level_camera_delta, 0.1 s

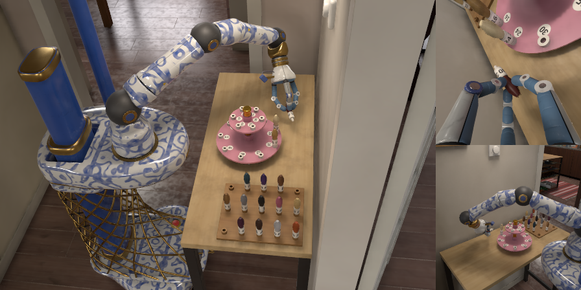R 156 1164 1265, 13 72 -68, -10 69 72, 14, tips 0 -12 146, 14 7 146, -15 7 146. Base. Camera 2070, -6 73 68, 100 9 0

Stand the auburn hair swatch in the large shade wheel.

R500488500502512490486t500505497i488497495m511495495 B500500500
